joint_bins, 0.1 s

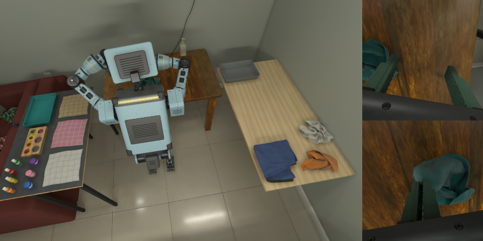R joints 130 25 -86 107 96 -94 82, 467 -68 977, 9 0 -100, -1 100 0, 4. L joints 143 47 -88 104 110 -104 42, 474 231 1074, 1 0 -100, 30 95 0, 71. Torso joints 366. Base. Camera -842 -187 2207, 55 -5 -83, -15 -99 -4

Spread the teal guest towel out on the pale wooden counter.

130 129 130 129 129 126 129 0 127 129 128 129 128 128 121 164 130 128 128 128
